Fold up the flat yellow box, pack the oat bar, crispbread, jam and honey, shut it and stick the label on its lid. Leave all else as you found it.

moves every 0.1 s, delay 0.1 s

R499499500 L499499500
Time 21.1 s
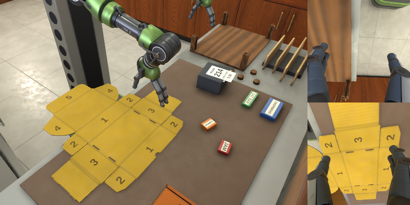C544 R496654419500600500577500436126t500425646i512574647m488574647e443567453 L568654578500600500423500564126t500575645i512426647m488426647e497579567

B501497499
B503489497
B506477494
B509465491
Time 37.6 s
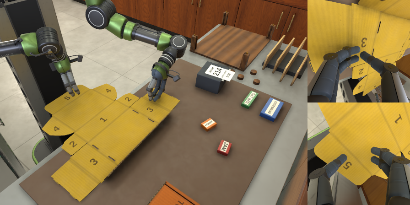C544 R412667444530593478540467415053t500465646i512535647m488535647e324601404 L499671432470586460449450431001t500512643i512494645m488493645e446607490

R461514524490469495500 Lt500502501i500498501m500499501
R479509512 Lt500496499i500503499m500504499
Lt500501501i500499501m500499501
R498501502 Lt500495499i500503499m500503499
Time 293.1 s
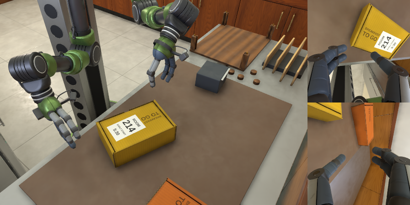C544 R442640352560547435532412465059t500461646i512538647m488537646e431634459 L506632412487598484437480425053t500536646i512466647m488465647e491611508

hold
hold
hold
hold
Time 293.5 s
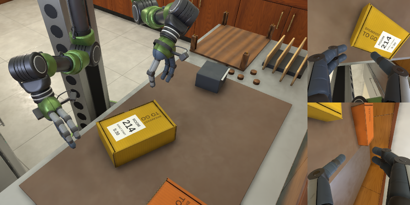C544 R442640352560547435532412465059t500461646i512538647m488537646e431634459 L506632412487598484437480425053t500536646i512466647m488465647e491611508

done
